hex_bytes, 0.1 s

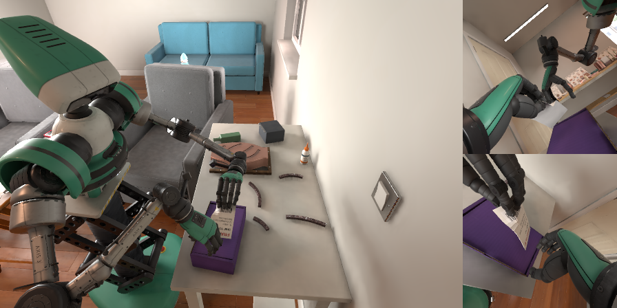R -98 670 440, -14 99 3, 97 14 -21, 45, tips 15 17 125, 21 77 125, 4 77 125, -12 78 122, -27 80 109. L -43 624 543, -18 51 -84, 14 86 49, 0, tips 15 -44 123, 21 -53 125, 4 -52 124, -12 -49 121, -27 -51 110. Base. Camera 803, -1 61 79, 100 2 0

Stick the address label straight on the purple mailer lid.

8008008008008008008568008008008008008008008008008008008008008008008228348068068248BDFFF800800800800800800800800800800800800800800800800800800
